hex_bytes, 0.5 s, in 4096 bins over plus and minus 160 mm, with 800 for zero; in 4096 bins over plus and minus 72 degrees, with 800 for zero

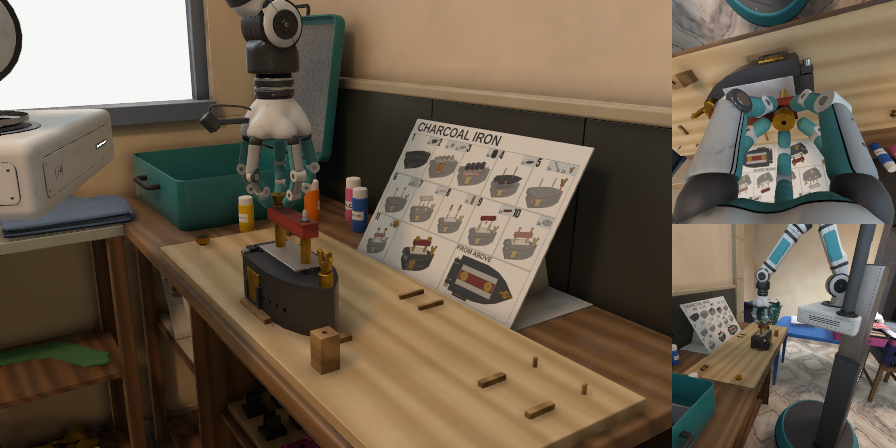R -91 235 944, 1 100 0, 57 0 82, 36, tips 0 -26 146, 24 -8 146, 15 21 147, -15 21 147, -25 -8 147. Base. Camera 428, 0 29 96, 100 1 0

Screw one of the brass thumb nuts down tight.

8047F87FD8038011BEC60800800800800800800800800800800800800800800800800800800
